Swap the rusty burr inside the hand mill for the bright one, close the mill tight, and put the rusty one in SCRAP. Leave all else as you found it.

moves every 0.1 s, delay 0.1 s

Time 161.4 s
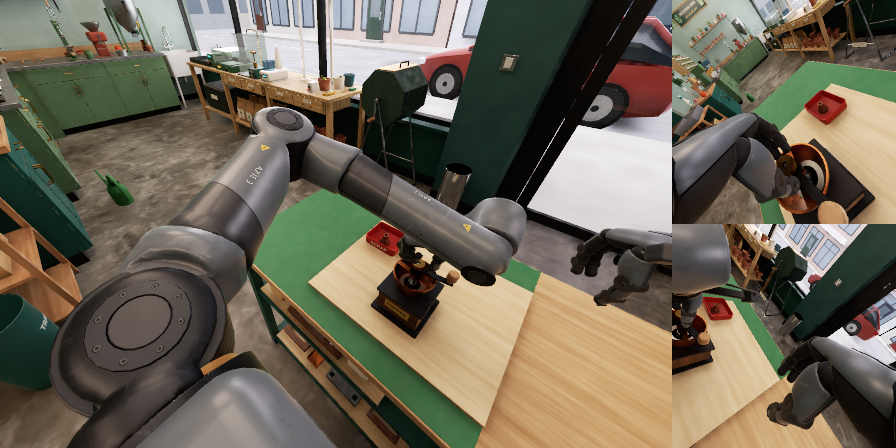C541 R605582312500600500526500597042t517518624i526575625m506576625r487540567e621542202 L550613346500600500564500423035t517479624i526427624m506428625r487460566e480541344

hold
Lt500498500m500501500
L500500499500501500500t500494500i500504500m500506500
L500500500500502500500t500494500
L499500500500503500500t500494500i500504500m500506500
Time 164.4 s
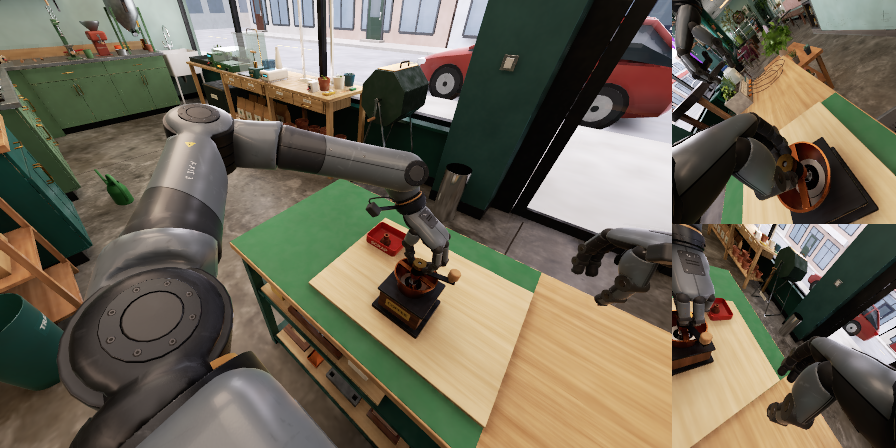C541 R605582312500600500526500597042t517518624i526575625m506576625r487540567e622541202 L550614346500600501427500568021t517472623i525434624m506436624r486458556e452540343

Lt501479494i499508498
Lt501481495i499507498m500509497
L501498498500499501500t501488497i500504499m500505498
L501499498500498501500t500498500i500501500m500501500
L500499498500494501500t501500500i500499500m500499500
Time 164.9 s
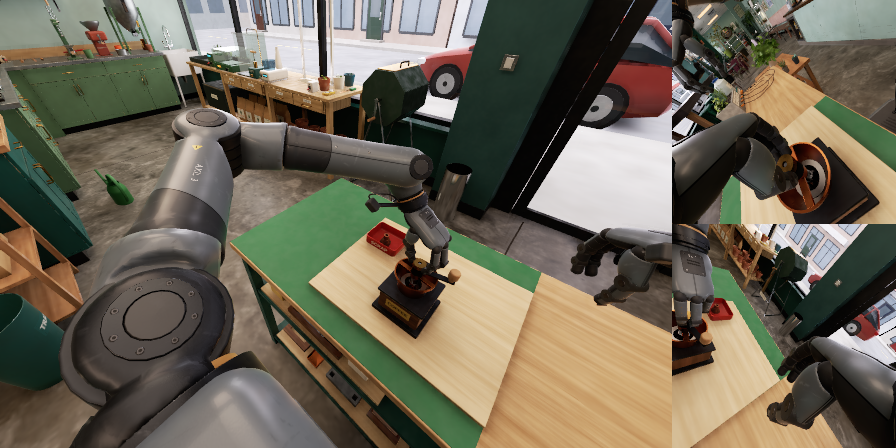C541 R605582312500600500526500597042t517518624i526575625m506576625r487540567e622542202 L550614346501600500431500572021t517473624i525434624m506436625r486458556e453541343

L500499499500489501500t500501500i500498500m500498500
L500499499500482500500t501501500i500497500m500498500
L500500500500472500500t501501499i500497500m500497499e483485493
L499500500500465500500t501504499i500495500m500494500r500501503
L499499500500464500500i500497500r500502506
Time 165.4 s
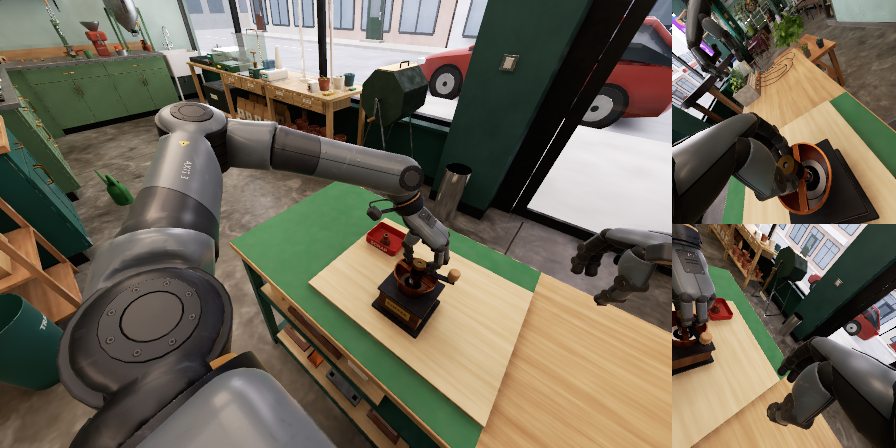C541 R605582312500600500526500597042t517518624i526575625m506576625r487540567e621542202 L550614346500600500413500549028t517476624i526431624m506433625r486458556e448537342

L499500499500467500500t500503500i500498500r500503507
L500500499500469499500i500499500r500501506e491493495
L501500499499470499500r500500505
L500500499499467500500t500499500
L499501501500463500500
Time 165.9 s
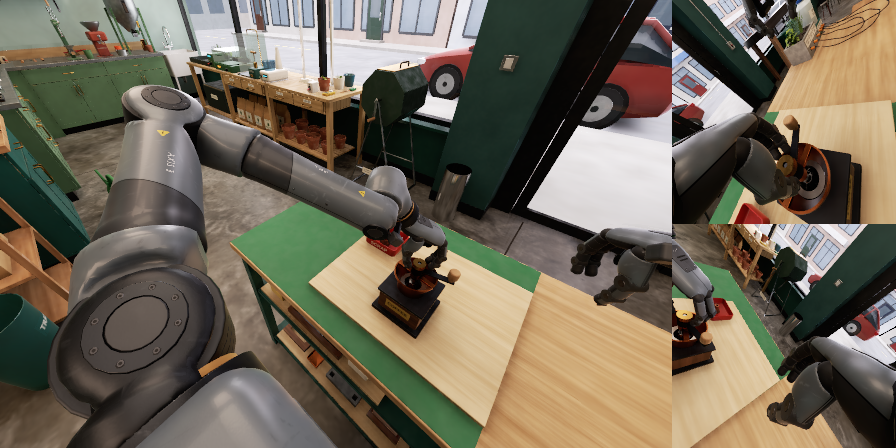C541 R605582312500600500526500597042t517518624i526575625m506576625r487540567e621542202 L550613345500600500401500488035t517480623i526428624m506428625r487460565e442533339

L501500501501461499500
L501499500500455499500e517509508
L501499500500449499500
L501500500500445500500e544504511
L501501501500445500500
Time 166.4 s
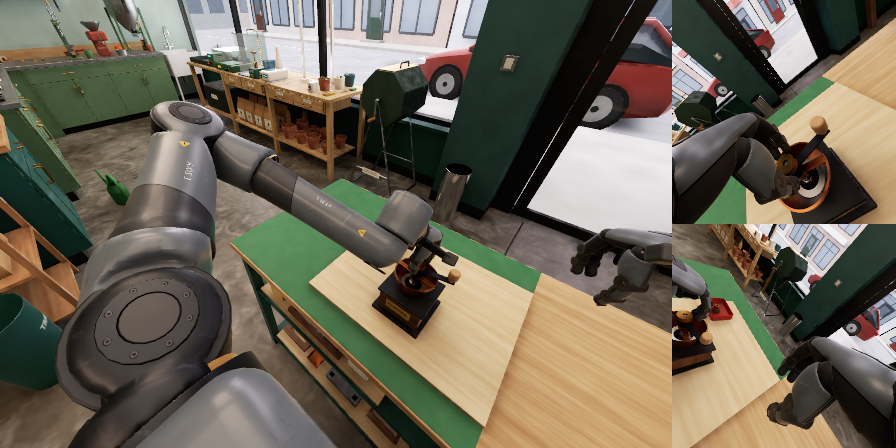C541 R605582312500600500526500597042t517518624i526575625m506576625r487540567e622542202 L550614346500600500440500420035t517479623i526428624m506428625r487460566e449539342

L501500501500445500500
L500500500499445501500e552508502
L499500499499445501500
L500500498499450501500e542497495
L500500498499469501500
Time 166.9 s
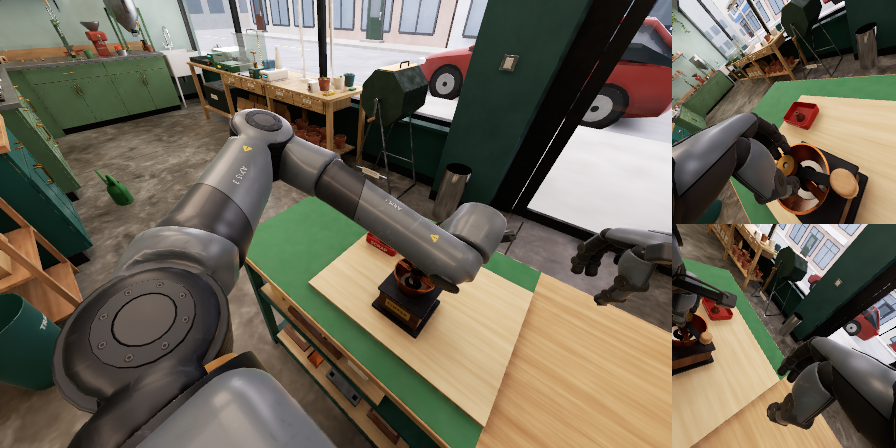C541 R605582312500600500526500597042t517518624i526575625m506576625r487540567e621542202 L550613346501600500540500409035t517479623i526427624m506428625r487460566e474542345

hold
hold
L499500500500500501500
hold
hold
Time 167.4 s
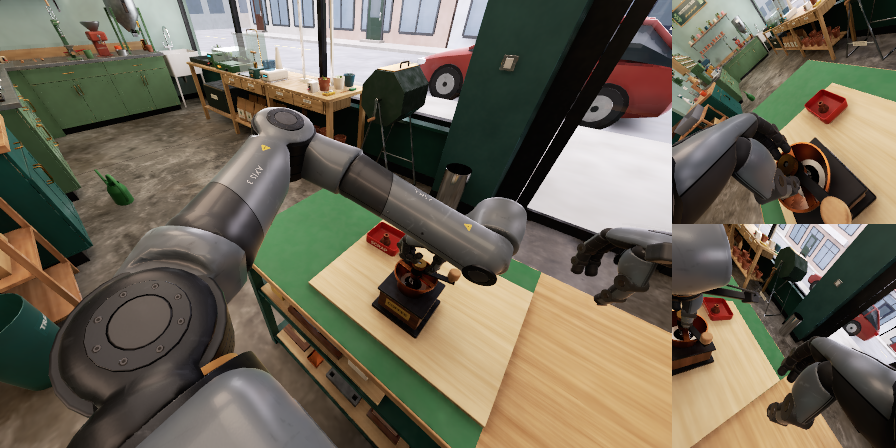C541 R605582312500600500526500597042t517518624i526575625m506576625r487540567e622542202 L550613346500600500564500423035t517479623i526427624m506428625r487460566e481541344

L500500500500501500500t500498500i500502500m500503500
L500500500500502500500t500496500i500504500m500505500
L499500500500502500500t500496500m500505500
L499500500500503500500t499496500i500504500m500505500
L500500500500504500500t499500500i500504500
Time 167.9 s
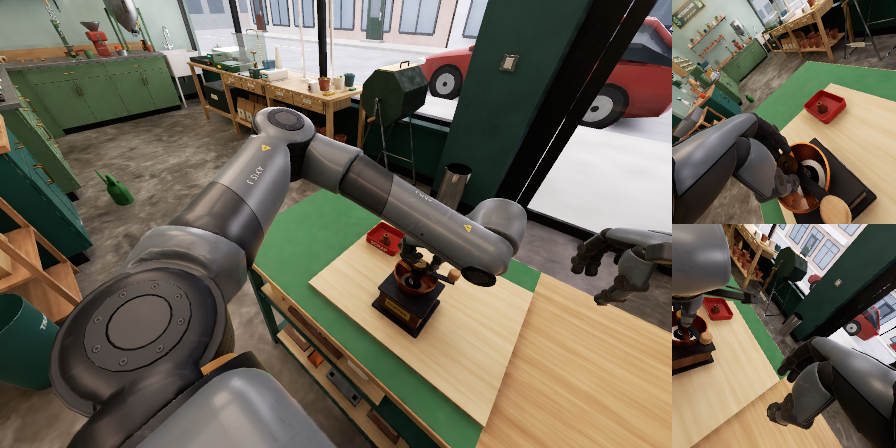C541 R605582312500600500526500597042t517518624i526575625m506576625r487540567e621542202 L550613346500600500562500422028t517476623i526431624m506432625r487460566e481541344

L500500500500504500500t500497499i500501500m500502499
L500500500500507500500t501485496i500506498m500506497r500500498
L500500500500513500500t503471490i499512496m500513494r500500497
L500500501500529499500t504464485i499517494m500516492e478493502
L500499501500546499500t504466486m500515493r500500497
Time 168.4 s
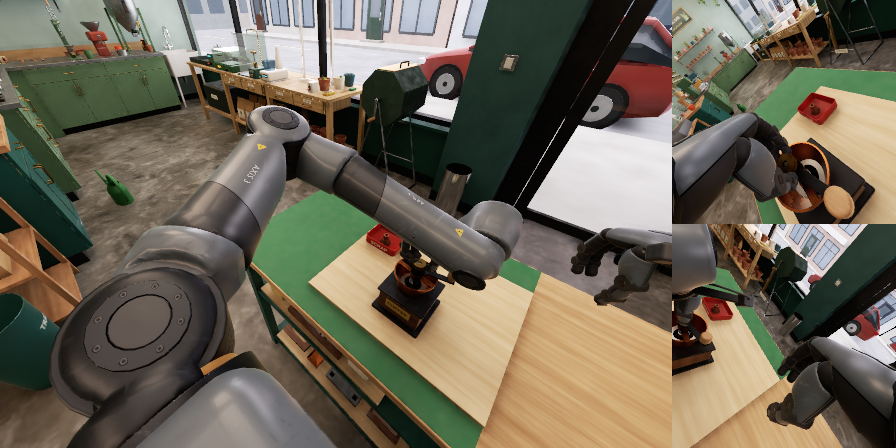C541 R605582312500600500526500597042t517518624i526575625m506576625r487540567e621542202 L550614346500600500550500414022t517473623i525434624m506436624r487460565e478540344

L500499501501553500500t505465486i499518494m500517493r500500497e455490500
L501499501501554500500m500516493
L502499501500555500500t505467487m500514494r500500497
L502499500500555499500t505471489i499515495m500512495e453493490
L502499499500555499500t505476492i499512497m500510496r500499497
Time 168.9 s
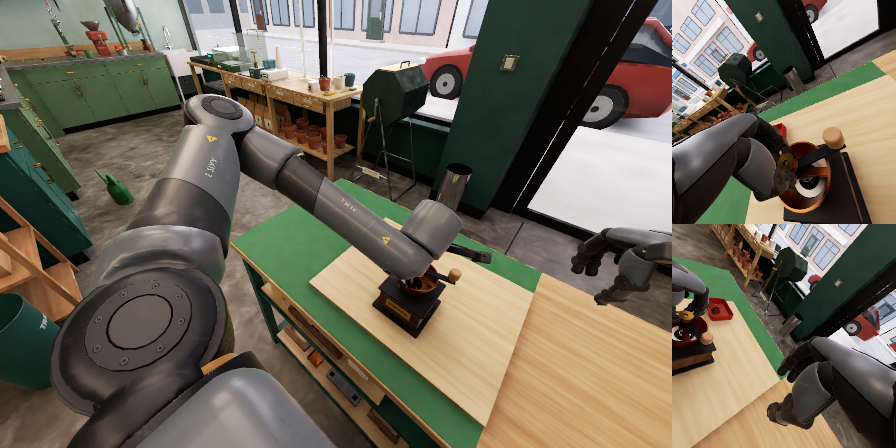C541 R605582312500600500526500597042t517518624i526575625m506576625r487540567e622541202 L550614346499600500458499409020t516472623i525434624m506437623r487460561e455536343

L502499498500553500500t504480494i499510498m500508497
R501501499 L502499498500545500500t504482495i499509498m500507498r500499498e487488493
L502499498500536499500t503485496i499509498m500506498r500499499
R502500498 L502499497500531499500t503486497m500505498r500499499
L501499498500529500500t502488497i499507498r500499499
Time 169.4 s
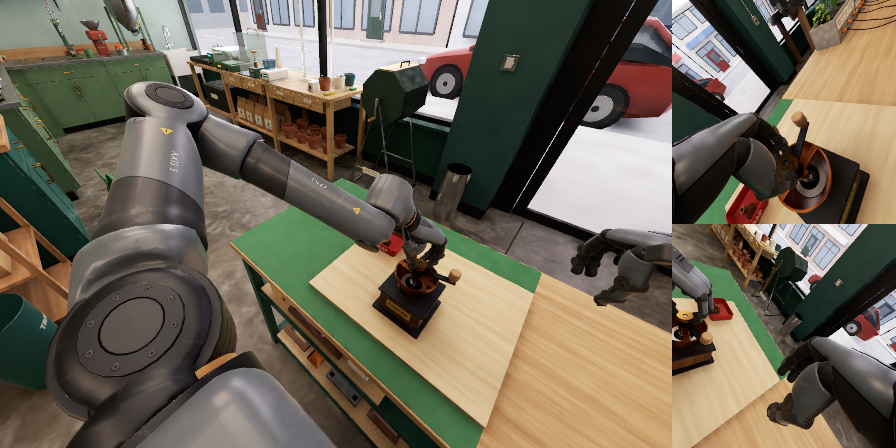C541 R605582311500600500526500597042t517518624i526575625m506576625r487540567e622542202 L550614346499600500403499476021t517472623i525433624m506437624r487458557e443531338

L501499498500528500500t502486496
L501499498500528500500e509503504
R499500500 L500499498500528501500t502483496i499509498m500506498e507516507
L500499497500533501500t503479494i499511497m500508497e510527510
L500499497500542501500t503477493i499512497e516530511
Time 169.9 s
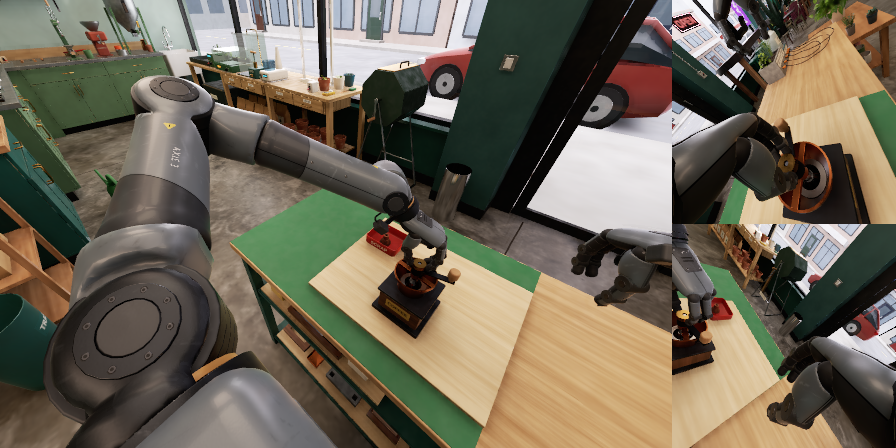C541 R605582312500600500526500597042t517518624i526575625m506576625r487540567e621542202 L550614346500600501404500529021t517473623i525433624m506437624r486457556e447531340

L500499497500541500500t503478493i499513496m500510496
L500499496499523500500t503480494i499512497m500509497
Lt503482495i499511497m500507498
Lt503484496i499509498m500505499
Lt502486496i499507498m500504498
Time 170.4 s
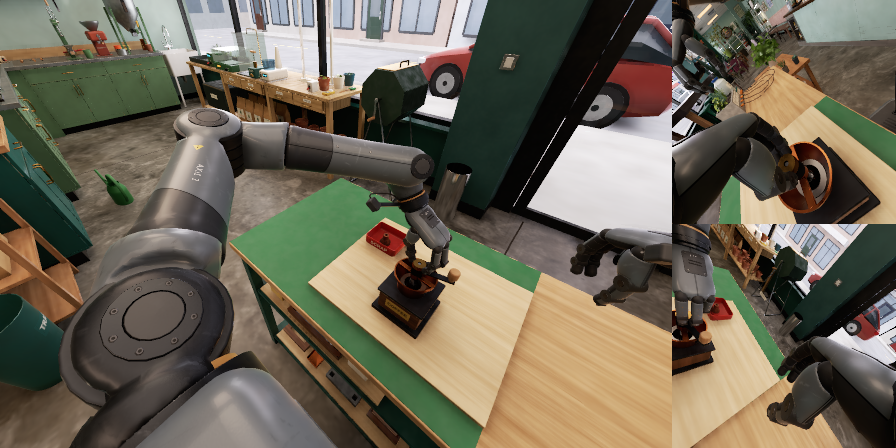C541 R605582312500600500526500597042t517518624i526575625m506576625r487540567e621542202 L550614346500600500431501572021t517473624i525434625m506438624r486457556e454541343

R500499499 L499499497t501492498i500504499m500503499
L499499497500498500500t500498500i500501500m500501500
L499499498500494500500t500501500i500499500m500499500
L498499498500489501500i500498500m500498500
L498500498501482501500t501501500i500497500m500498500
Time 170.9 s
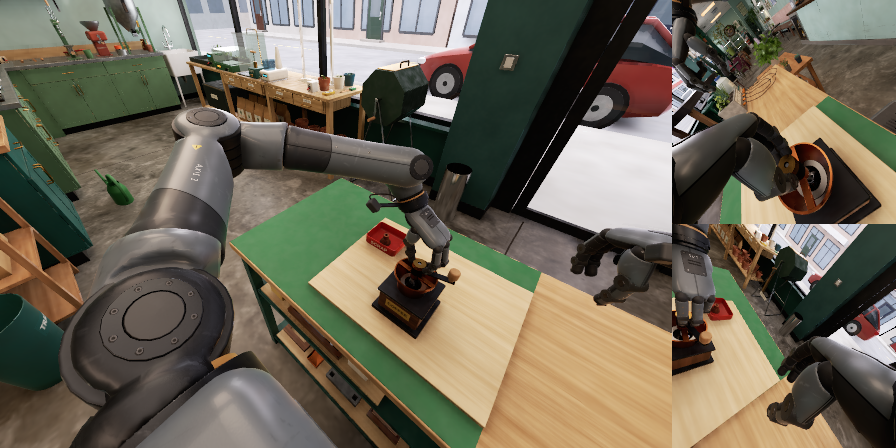C541 R605582312500600500526500597042t517518624i526575625m506576625r487540567e621542202 L550614346501600499428501570024t516476624i525434625m506437625r486457556e453540343

L499501499501472501500t501501500i500497500m500498500e482486493
L499500501500464500500t501504500i501495500m500491500r500501503
L500499501500463499500m500491499r500501505e484482491
L500500499500467499500t500502500m500494499r500501505
L500500499500469499500r500501506
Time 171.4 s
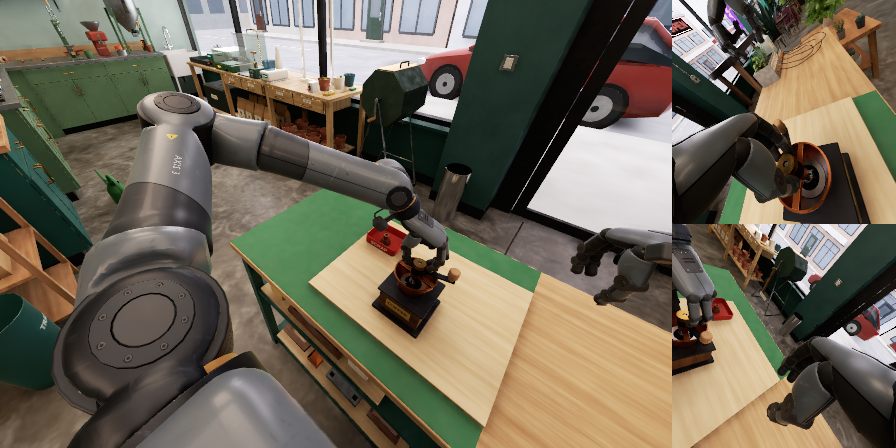C541 R605582312500600500526500597042t517518624i526575625m506576625r487540567e622542202 L550614346499600500403499523034t517479624i526428625m506428625r487458559e445533340

L500500499500470500500m500501500r500501505
L500500498500468500500r500501504
L500500500500463499500
L501500500500460499500r500500501e506508505
L501500500500454499500r500500501
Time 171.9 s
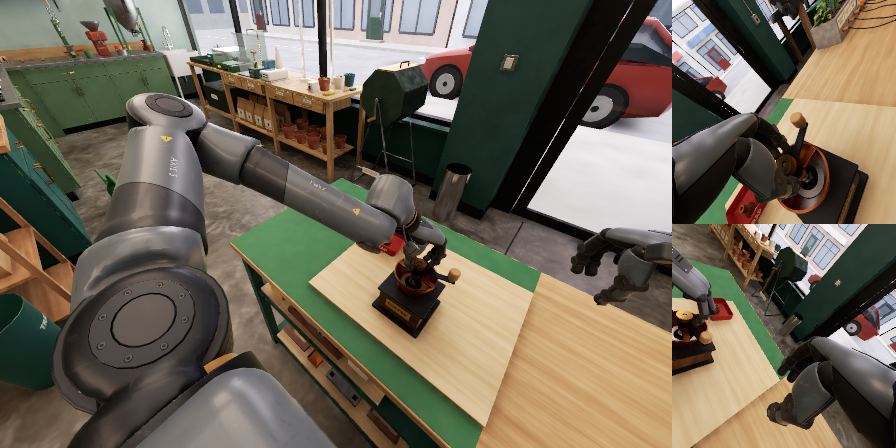C541 R605582312500600500526500597042t517518624i526575625m506576625r487540567e622542202 L550614346499600500408499462036t517479624i526427625m506427624r487460566e442536339

L501499500500448499500
L501500500500446499500e541506511
L501500500500446500500
L501500500499445501500e552505506
L500500500499445501500
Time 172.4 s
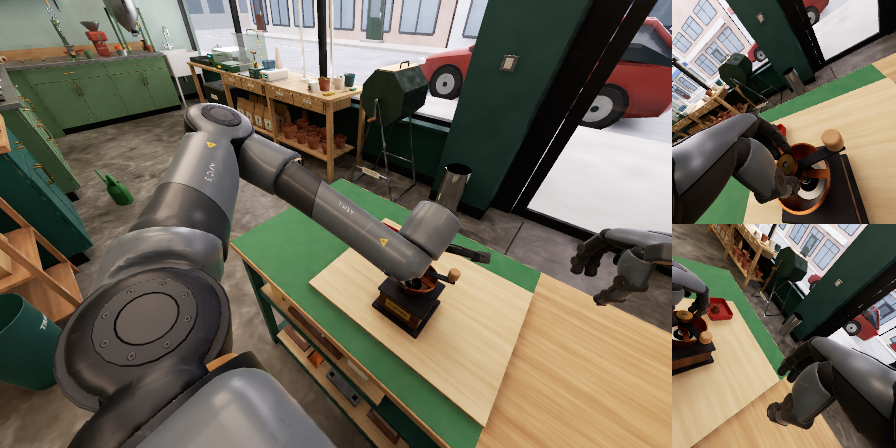C541 R605582312500600500526500597042t517518624i526575625m506576625r487540567e621542202 L550614346501600500479500402036t517479624i526427625m506428624r487460567e459540344

L500500500500446501500e546508499
L500500499499450501500e542498495
L500500498499469501500
L500499498500489501500
Le503496499
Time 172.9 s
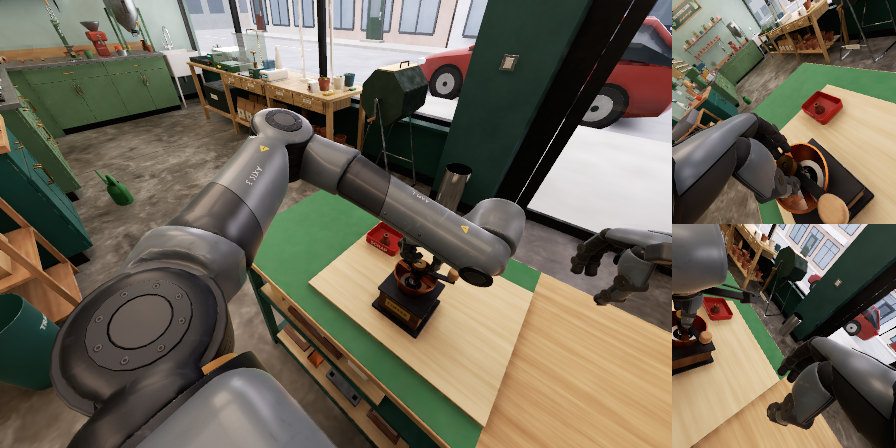C541 R605582312500600500526500597042t517518624i526575625m506576625r487540567e621542202 L550613346501600500562500422036t517479624i526427625m506428624r487460567e480541344

L499500500
hold
hold
hold
L500500500500501500500t500494500i500505500m500504500
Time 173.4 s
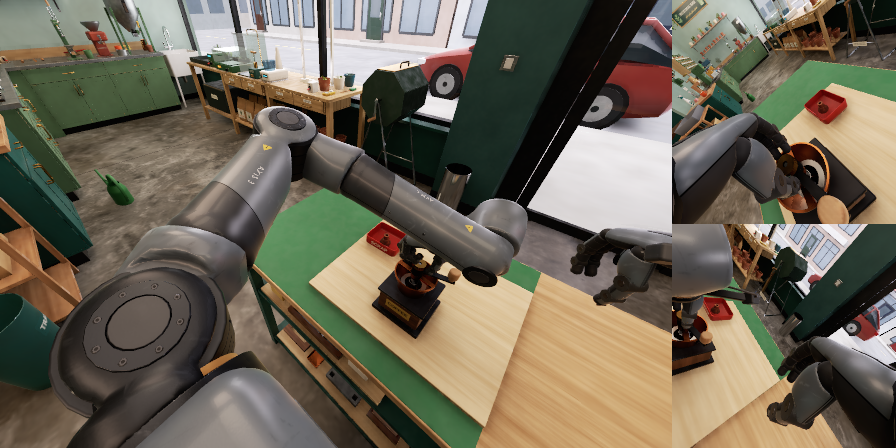C541 R605582312500600500526500597042t517518624i526575625m506576625r487540567e621542202 L550614346500600500563500423036t517479624i526427625m506428624r487460567e481540344

L499499500500502500500
L499499500500502500500t500494500i500505500m500504500
L500500500500502500500t500499500i500505500m500504500
L500500500500503500500t500495499i500502500m500501500
L500500500500505500500t501481494i499508497m500507497r500500498
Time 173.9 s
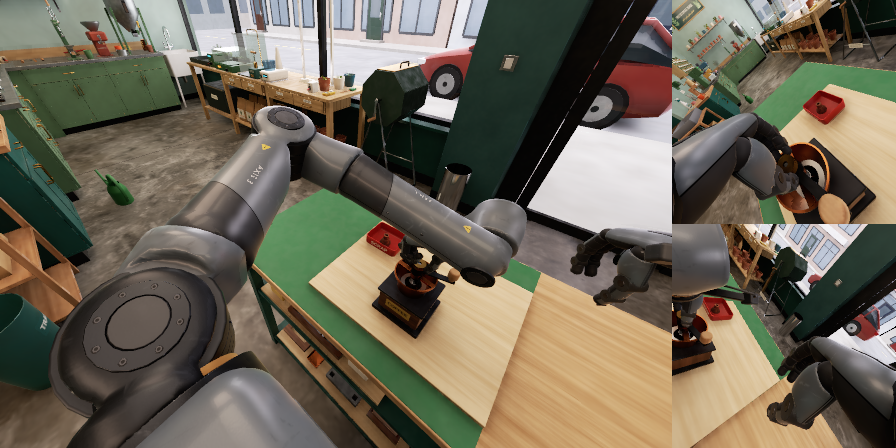C541 R605582312500600500526500597042t517518624i526575625m506576625r487540567e621542202 L550614346500600500561500421026t517475624i525433625m506432624r487460567e481540344

L500500500500508500500t503470489i499513495m500511495r500500497
L499500500500513500500t503469488i499515495m500512495
L499499501500528500500t504467486i499517494m500514494r500500497
L499499501500544500500t504466485i499518494r500500497e465492502
L499499501500552499500i498519494m500516494
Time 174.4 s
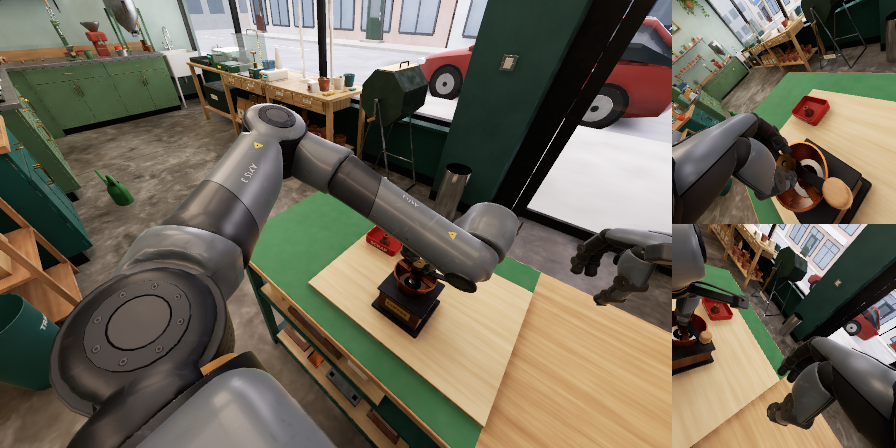C541 R605582312500600500526500597042t517518624i526575625m506576625r487540567e621542202 L550614346500600500538500408020t517471623i525434624m506434623r487460563e475539344

L500499501501554499500t504468486i499518494m500515494r500500497e452493497
L500499501501553500500t504470488i499516495m500513495
L501499501500553500500t503474490i499513496m500510496r500499497
L501499501500554500500t503478493i499511497m500508497e460493489
L500499501500552499500t502482495i499509498m500507498r500499498
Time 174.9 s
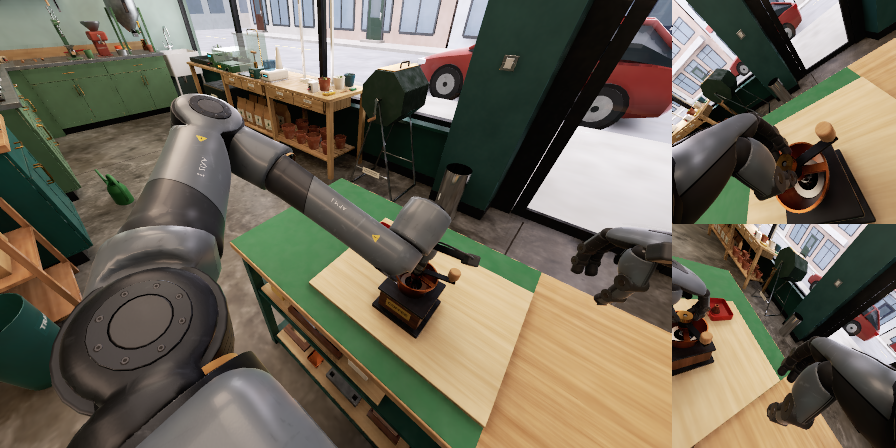C541 R605582312500600500526500597042t517518624i526575625m506576625r487540567e622542202 L550614346499600500443499418020t517471623i525434624m506435623r487460559e451536342

R501500499 L501499500500545499500t502484495i499508498m500506498r500499498e483489492
L502499499500538499500t500486496m500505498
L502499499500534499500t499488497i499507498m500504499r500499499
L502499500500531500500t499484495i499509497m500505498
L502499500500529500500t499479493i499512497m500508497
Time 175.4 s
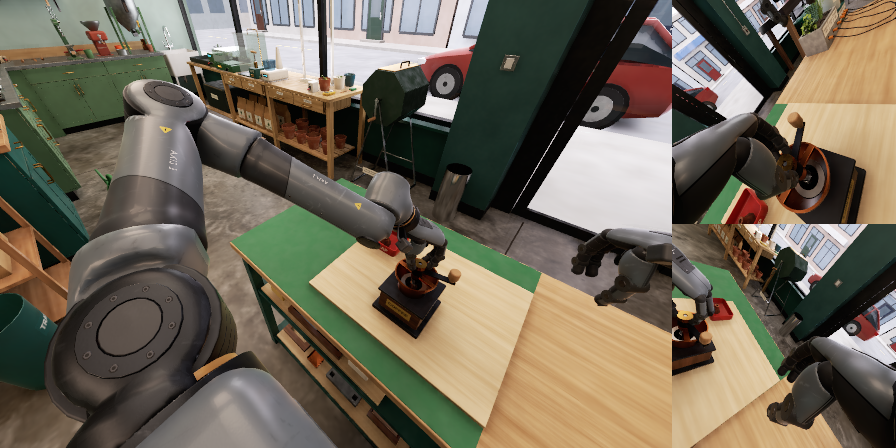C541 R605582311500600500526500597042t517518624i526575625m506576625r487540567e622542202 L550614346500600500401500485021t519472623i525434625m506435624r487458556e444530338

L502499500500528500500t499477492
L502499499501529500500t499474491i499513496m500509497e507513506
L501499499500535500500t498475491m500508497e508529510
L501499498499542500500t497476492i499512496m500507497e516533512
L501499497499534500500t496478492
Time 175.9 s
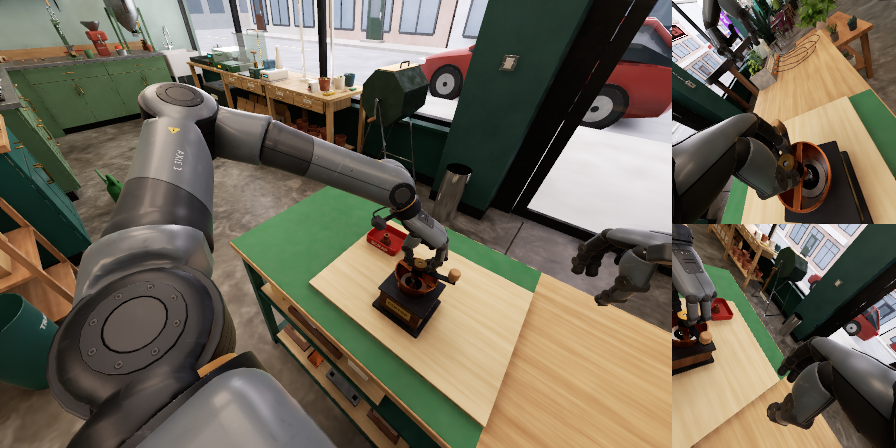C541 R605582311500600500526500597042t517518624i526575625m506576625r487540567e622541202 L550614346500600501409499541021t521472623i525433625m506436624r486458556e448534341

R500501500 L501499497499516500500t497479493m500506497
Lt499481494i499511497m500505498
Lm500504499
R500499499 Lt499482495i499510497
Lt500491498i500505499m500502499
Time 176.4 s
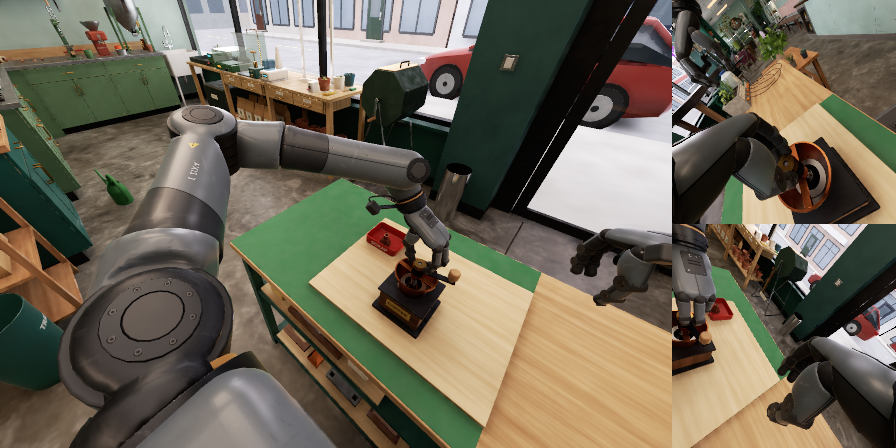C541 R605582312500600500526500597042t517518624i526575625m506576625r487540567e622542202 L550614346501600500425500566021t517472623i525433625m506436623r486458556e452540343

L500499497500500501500t501500500i500499500m500500499
L500499497500498501500t500501500m500499500
L500499498500496500500t500501500i500498500m500499500
L500499499500493500500t500501499i500497500m500498500
L500500499500490500500t500501499i500496500m500497500
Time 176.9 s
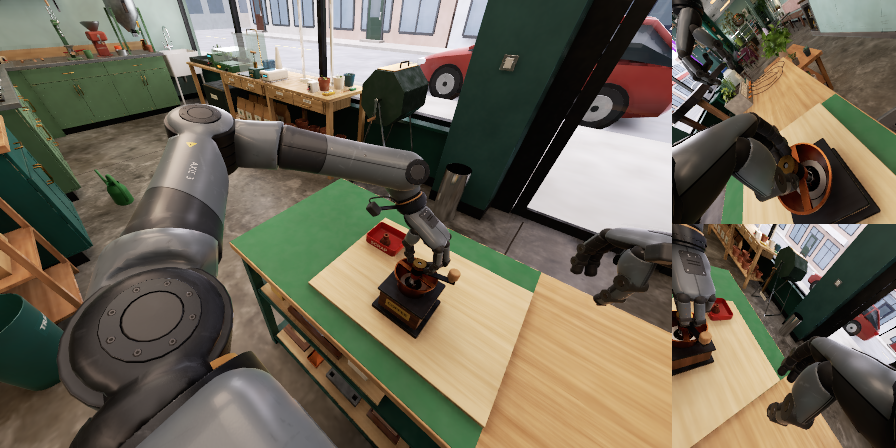C541 R605582312500600500526500597042t517518624i526575625m506576625r487540567e621542202 L550614346500600500422500563026t517476624i525432625m506435623r486458556e452539343

L500500500500481500500t500504499i500496500m500494500r500501504
L500500500500471501500t500504500m500495501r500501505
L499500500500466500500t500502500m500496501r500501505e485484492
L499500499500466499500r500501506
L500499499500468499500r500501505
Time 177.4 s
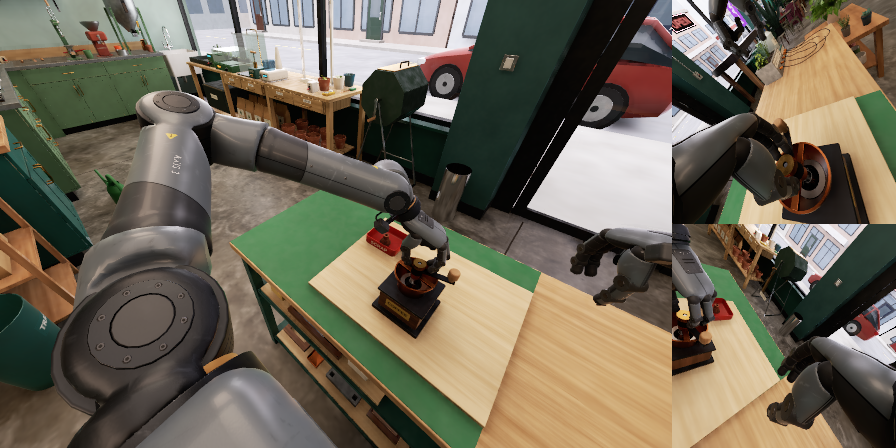C541 R605582312500600500526500597042t517518624i526575625m506576625r487540567e621542202 L550614346499600501402499520035t517480623i526428625m506429624r487459561e446534340

L500500499499473499500r500501504e489508498
L500500500499485499500m500499500
L500500501500495500500r500500501
hold
hold
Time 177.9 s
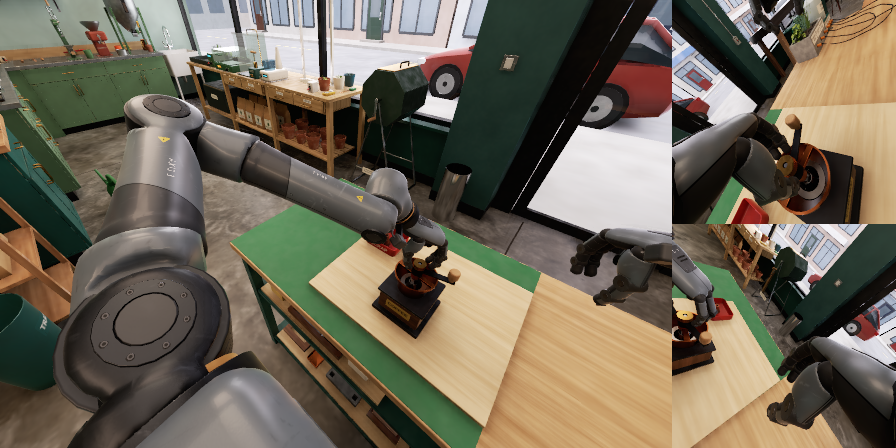C541 R605582312500600500526500597042t517518624i526575625m506576625r487540567e622542202 L550614345500600500401500488036t517480623i526428625m506427624r487460566e441535339

Lt500497500i500504500m500504500
L500500500500501500500t500491500i500505500
Lt500491500m500504500
L500500500500502500500t500497500i500505500m500504500
Lt500503500i500505500m500504500
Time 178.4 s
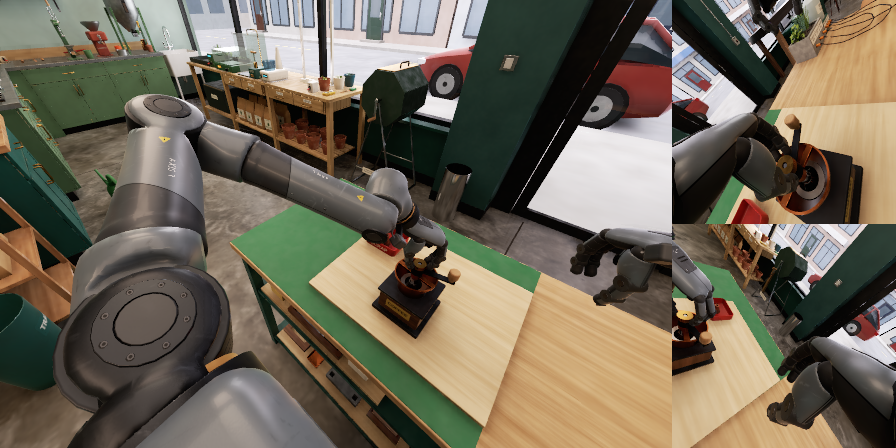C541 R605582312500600500526500597042t517518624i526575625m506576625r487540567e622542202 L550614345500600500401500490026t517474624i525432625m506431624r487460566e442535339

L501500500500502500500i500501500m500504500
L500501500500505500500t501480495i499508497m500507497r500500499
L499501500500510500500t504460484i499518493m500516492r500500497
L499500500500519500500t506454478i498522491m500519490
L500500501501527500500t507453475i498524490m500522489r500500497
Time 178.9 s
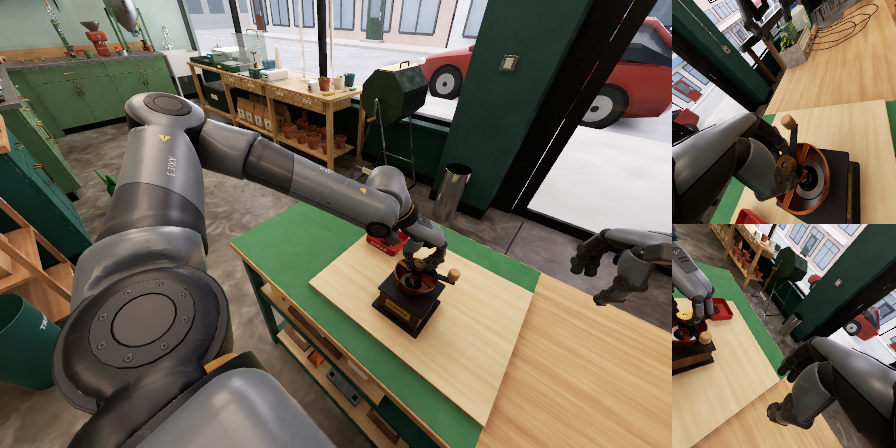C541 R605582312500600500526500597042t517518624i526575625m506576625r487540567e622542202 L550614346500600500400500503020t517472623i525435624m506435624r487460565e442535339

L501500501501533500500t505459480i498522492m500519491r500500497e511510506
L501500500500537501500t503457477i498524490m500520490
L501499498499531500500t500460479i498523490m500517491r500500497
L501499497499517499500t496466484i498520493m500513494r500500497
Lt493470488i499517495m500510496
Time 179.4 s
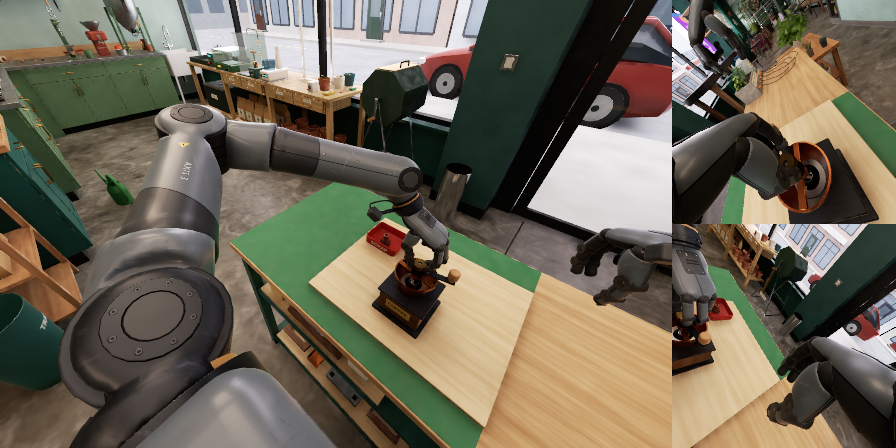C541 R605582312500600500526500597042t517518624i526575625m506576625r487540567e621542202 L550614346500600499416501555018t525471623i525434624m506438623r487460560e449539342

Lt491474490i499515495m500508497r500499498
R501499498 Lt490476491m500507497r500499498
R501500498 Lt495487496i499508497m500504498r500500499
Lt502499500i500500501m500501500r500501501
Lt503499500i500499501m500499500
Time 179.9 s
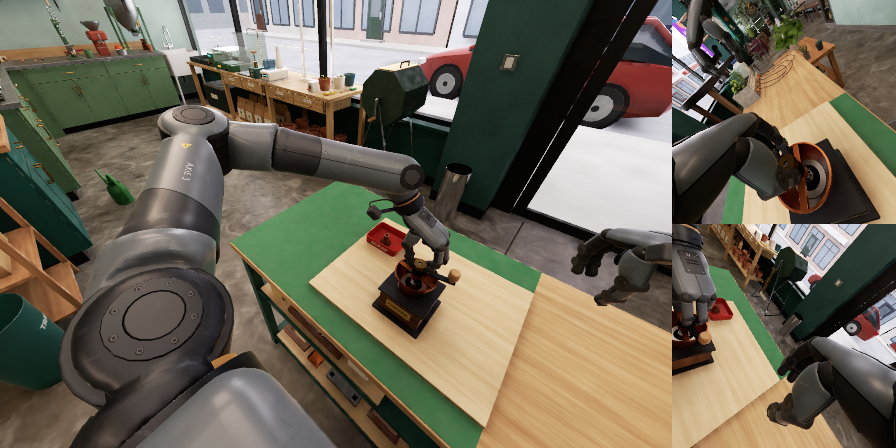C541 R605582311500600500526500597042t517518624i526575625m506576625r487540567e621542202 L551614346501600499417501556021t522473623i525434624m506437623r487459558e449539342

Lt502500499i500498500m500498500
Lt501499499i500497499m500498499
Lt501500499i500497499m500498499
R500500501 Lt497507500i501492500m500491501r500500503
Lt494514500i501488500m500486501r500500505
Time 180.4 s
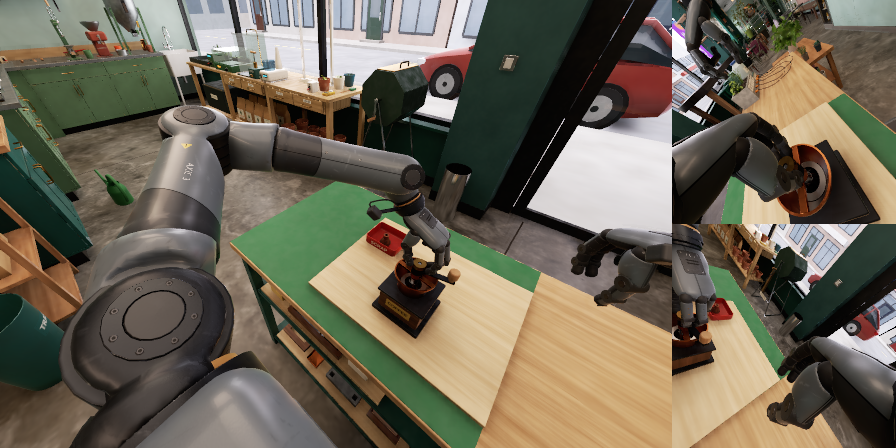C541 R605582312500600500526500597042t517518624i526575625m506576625r487540567e622542202 L551614345501600499418501557027t525475623i526430624m506434623r487460559e450540343

Lt493519500i502484500m500481501r500500506
Lt495516500i501484500m500483500r500500505
L499500500i501490500
Lm500494500
Lt499501500
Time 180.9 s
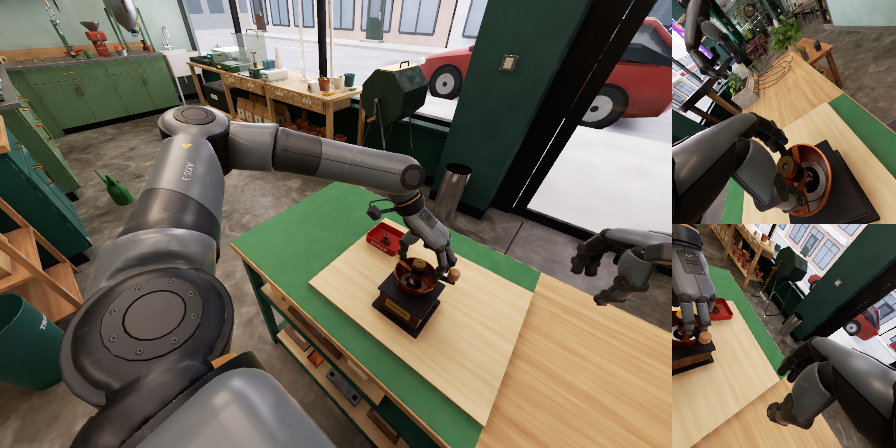C541 R605582312500600500526500597042t517518624i526575625m506576625r487540567e621542202 L550614345501600500418501557068t518496623i527410625m506412624r487460566e450540343

hold
L500496500
L500488500
L497479501501498500500
L491472502501496500500
L482472504500492500500
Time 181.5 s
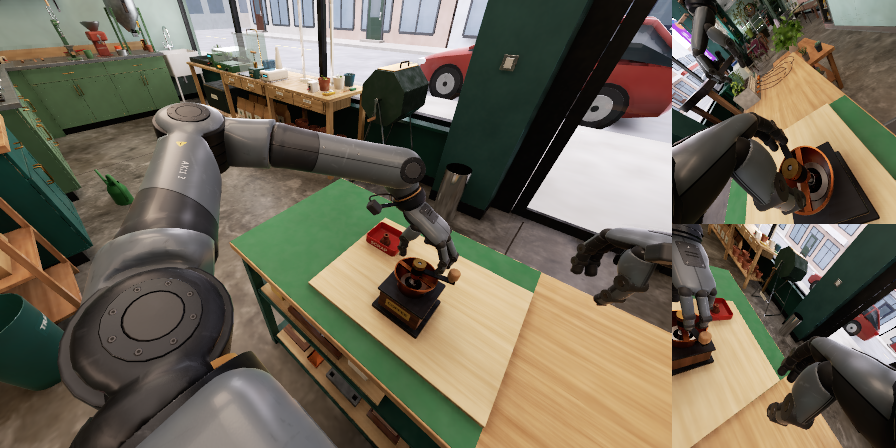C541 R605582312500600500526500597042t517518624i526575625m506576625r487540567e621542202 L550609346500600500417500556070t517496623i528410625m506410624r487460566e448538342

L472479507499487500500
L467484509499484500500
L465487509500484500500
L466487510500484500500
L466487510499483501500
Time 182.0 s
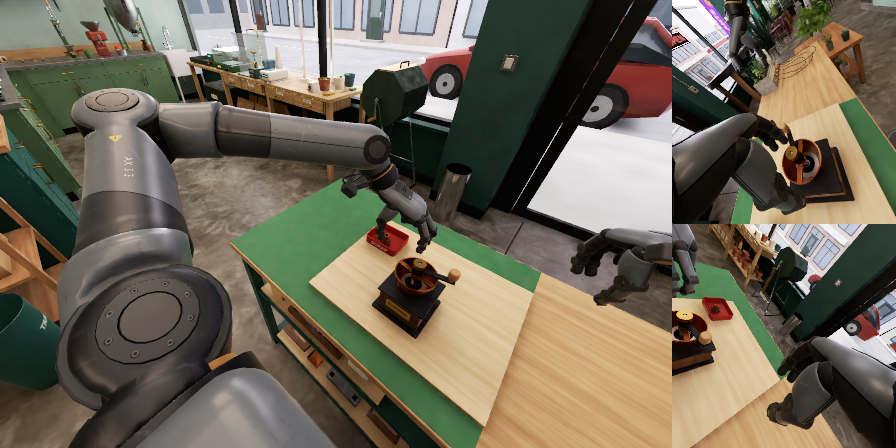C541 R605582312500600500526500597042t517518624i526575625m506576625r487540567e622542202 L535597350501600500406501534070t517496623i528410625m506410624r487460566e430532333

L466487509500483501500
L466487509500484500500
L466488509500484500500
L468491509500485501500
L476499507499488501500
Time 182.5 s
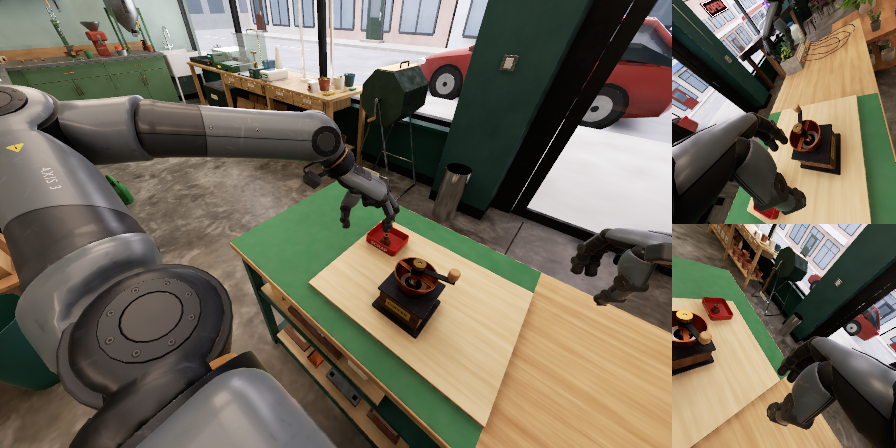C541 R605582312500600500526500597042t517518624i526575625m506576625r487540567e621542202 L516590355501600500400501502070t517496623i528410625m506410624r487460566e414528317

L487509504499494500500
L496512502500498500500
hold
L500502500
hold
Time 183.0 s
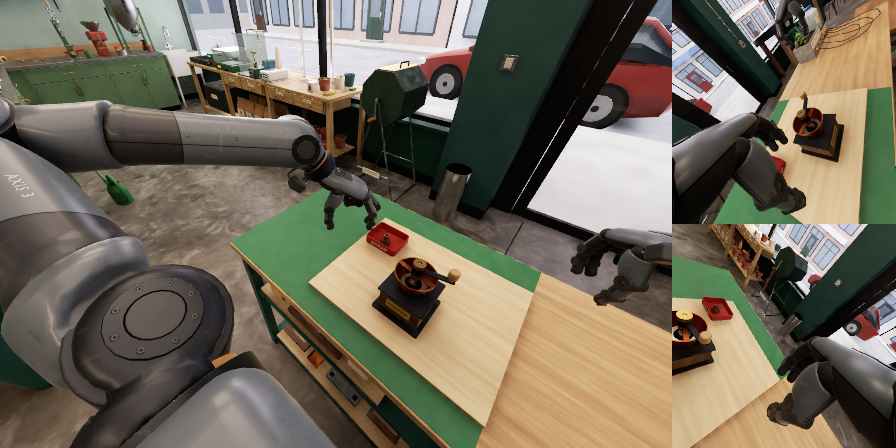C541 R605582312500600500526500597042t517518624i526575625m506576625r487540567e621542202 L509593357500600500400500490070t517496623i528410625m506410624r487460566e410527311

hold
hold
R500500500
hold
hold
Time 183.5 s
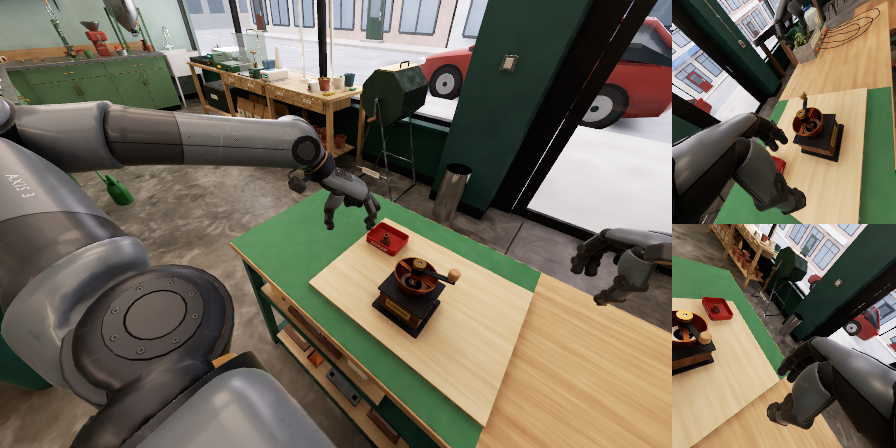C541 R605582312500600500526500597042t517518624i526575625m506576625r487540567e621542202 L509593357500600500400500490070t517496623i528410625m506410624r487460566e410527311

hold
hold
hold
hold
hold
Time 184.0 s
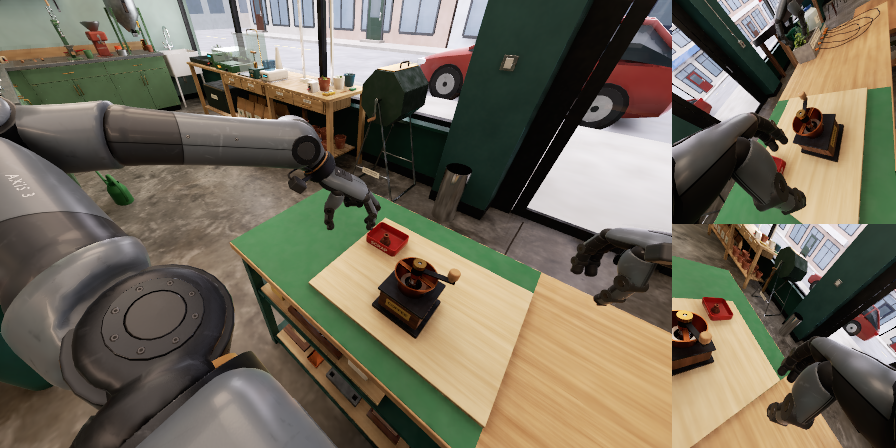C541 R605582312500600500526500597042t517518624i526575625m506576625r487540567e621542202 L509593357500600500400500490070t517496623i528410625m506410624r487460566e410527311

hold
hold
hold
hold
hold
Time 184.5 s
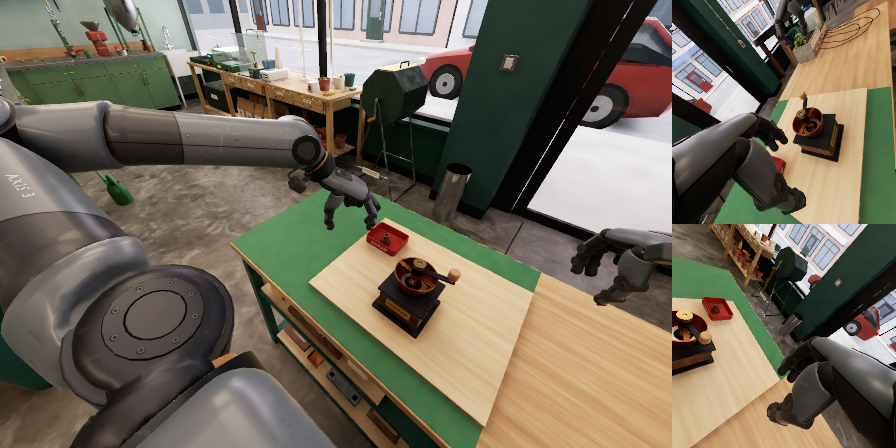C541 R605582312500600500526500597042t517518624i526575625m506576625r487540567e621542202 L509593357500600500400500490070t517496623i528410625m506410624r487460566e410527311

done
